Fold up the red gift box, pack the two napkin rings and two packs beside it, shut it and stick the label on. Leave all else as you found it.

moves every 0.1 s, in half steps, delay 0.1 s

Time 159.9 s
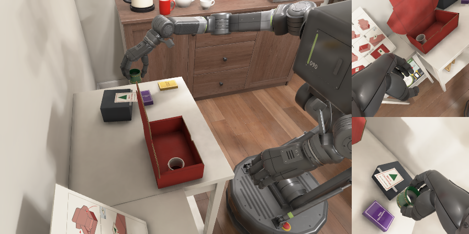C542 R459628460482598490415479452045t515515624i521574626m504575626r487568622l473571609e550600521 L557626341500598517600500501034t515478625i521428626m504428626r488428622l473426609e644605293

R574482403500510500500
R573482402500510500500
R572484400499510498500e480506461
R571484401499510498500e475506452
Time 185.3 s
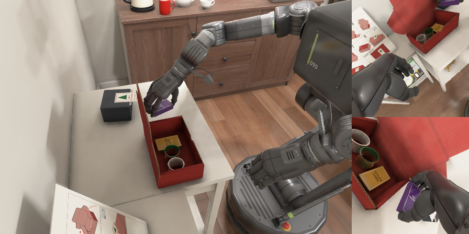C542 R487634413483598514420495440079t516502625i521595626m504595625r487595622l472592608e539601495 L557626341500599517600500501034t515478625i521428626m504428626r488428622l473426609e644605293

R526492412498542501500e490494384
R527492414499542503500e498490382
R519508432499532503500e505498406
R506538462498518501500e509514447
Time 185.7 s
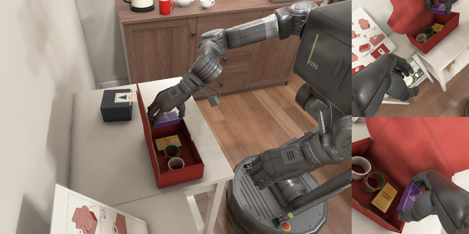C542 R492632396487598518406494465079t516502625i521595626m504595625r487595622l472592608e537601473 L557626341500598517600500501034t515478625i521428626m504428626r488428622l473426609e644605293

R493562492
R493568504
R497558504500498500500
R503548501501498497500
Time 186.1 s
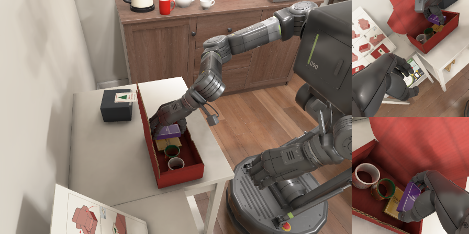C542 R492644391488598518404494473079t516502625i521595626m504595625r487595622l472592608e540606467 L557626341500598517600500501034t515478625i521428626m504428626r488428622l473426609e644605293

R502534499502500495500t500515501
R501526502503500489500
R502516503t500508500i500497500m500498500r500498500
R502506503502500495500t500500499i500500501m500500501r500501500
